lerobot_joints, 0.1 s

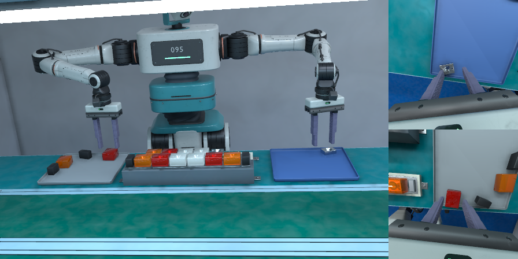R joints 94 75 -108 138 -100 80 -109, 298 -280 59, 0 0 -100, -13 -99 0, 56. L joints 89 93 -100 102 88 -79 23, 345 528 52, 0 0 -100, 25 -97 0, 56. Torso joints 297. Base. Camera 1877 176 659, -94 -7 -33, -5 100 -7
{"right_j1.pos": 94.2, "right_j2.pos": 75.2, "right_j3.pos": -107.8, "right_j4.pos": 138.0, "right_j5.pos": -99.6, "right_j6.pos": 79.9, "right_j7.pos": -108.7, "right_grip.pos": 44, "left_j1.pos": 88.9, "left_j2.pos": 93.5, "left_j3.pos": -100.0, "left_j4.pos": 101.6, "left_j5.pos": 88.1, "left_j6.pos": -79.3, "left_j7.pos": 22.6, "left_grip.pos": 44, "t1.pos": 296.6, "forward.pos": 0.0, "left.pos": 0.0, "turn_left.pos": 0.0}

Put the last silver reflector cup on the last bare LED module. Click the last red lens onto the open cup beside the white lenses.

{"right_j1.pos": 94.2, "right_j2.pos": 75.1, "right_j3.pos": -107.8, "right_j4.pos": 138.0, "right_j5.pos": -99.6, "right_j6.pos": 79.9, "right_j7.pos": -108.7, "right_grip.pos": 44, "left_j1.pos": 87.8, "left_j2.pos": 93.5, "left_j3.pos": -100.3, "left_j4.pos": 98.2, "left_j5.pos": 88.2, "left_j6.pos": -77.6, "left_j7.pos": 20.6, "left_grip.pos": 44, "t1.pos": 296.6, "forward.pos": -0.2, "left.pos": 0.0, "turn_left.pos": 0.0}
